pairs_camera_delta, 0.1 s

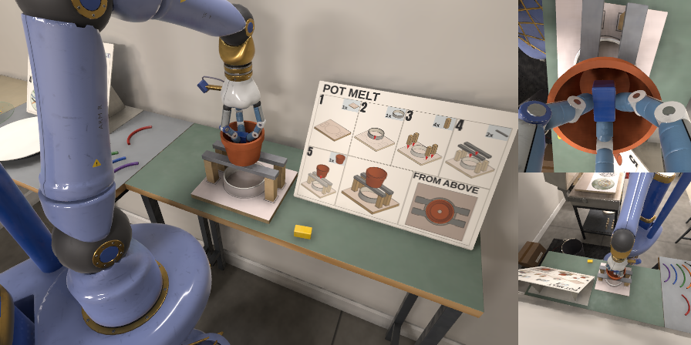R -39 -93 780, 3 77 64, 75 -44 49, 21, tips 0 -20 146, 17 9 146, -14 8 145. Base. Camera 606, -3 -76 -65

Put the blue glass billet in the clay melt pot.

position x=+0 y=+0 z=+0 grip=-15 thumb thumb_x=+0 thumb_y=+2 thumb_z=-1 index index_x=-2 index_y=-2 index_z=-1 middle middle_x=+2 middle_y=-1 middle_z=-1 | base forward=+0 left=+0 turn_left=+0.0
